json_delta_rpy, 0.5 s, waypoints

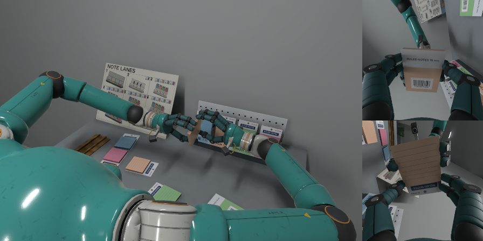R 498 -127 227, 7 99 9, -23 -7 97, 70, tips 0 -45 146, 12 43 147, -12 42 146. L 457 -111 212, -4 -100 -3, 37 2 -93, 71, tips 0 45 146, 12 -43 146, -12 -43 146. Base. Camera -161 -363 690, 76 36 -54, 43 -90 -1

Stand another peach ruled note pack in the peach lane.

{"right": {"position": {"x": 0.0, "y": 0.0, "z": 0.1}, "grip": 0.43, "thumb": {"thumb_x": 0.0, "thumb_y": 11.6, "thumb_z": -0.9}, "index": {"index_x": 0.0, "index_y": -10.9, "index_z": -1.1}, "middle": {"middle_x": 0.0, "middle_y": -8.9, "middle_z": -0.1}}, "left": {"rotation": {"roll": 0.1, "pitch": 0.0, "yaw": 0.0}, "grip": 0.65, "thumb": {"thumb_x": 0.0, "thumb_y": 4.3, "thumb_z": 0.1}, "index": {"index_x": 0.0, "index_y": -5.1, "index_z": 0.4}, "middle": {"middle_x": 0.0, "middle_y": -6.1, "middle_z": 0.4}}}
